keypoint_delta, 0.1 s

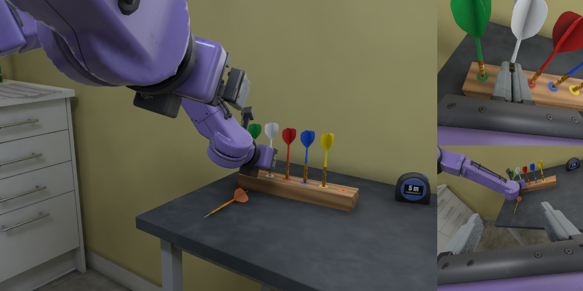R -25 59 469, 19 30 93, 93 24 -27, 94. L 121 311 958, 48 42 77, 85 0 -52, 6. Camera 384, 0 27 96, 100 0 0

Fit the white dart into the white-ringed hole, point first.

R500500500 L500506500495500502505500496
